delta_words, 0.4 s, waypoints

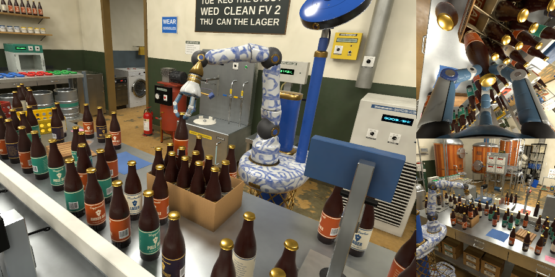R -87 300 1088, -22 92 -32, -54 -39 -75, 20, tips 0 -16 145, 13 8 146, -19 11 146. Base. Camera 632, 2 34 94, 100 -5 0

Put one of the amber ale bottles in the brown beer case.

R left 1 down 3 away 5 tipaway 0 close 4t500522488i463489473m537480470 B500500500
